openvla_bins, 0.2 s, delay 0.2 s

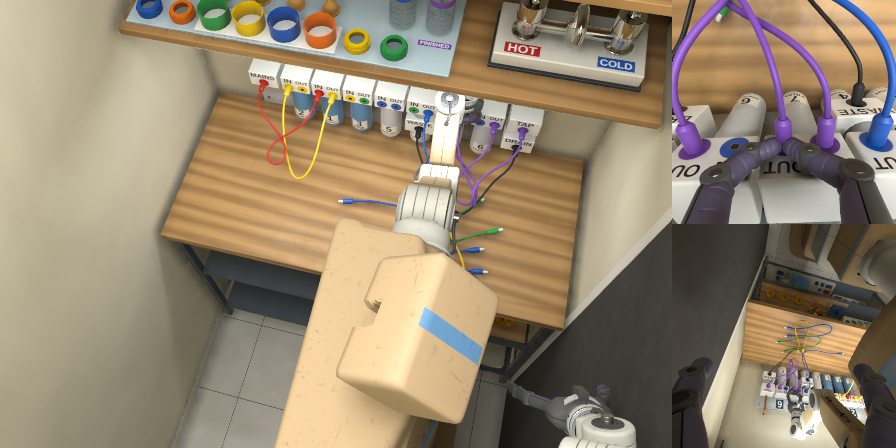R 372 278 1048, 7 -6 100, -100 -1 7, 126, tips 0 -74 146, 0 74 147. L 337 -283 1677, 12 21 97, -96 -22 16, 0, tips 0 7 142, 0 -10 145. Base. Camera 1622, -6 -43 -90

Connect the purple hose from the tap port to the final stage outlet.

128 129 128 128 128 128 255 128 128 128 128 128 128 128 128 127 128 128 128 0 128 128 128 128 128 128 128 128 128
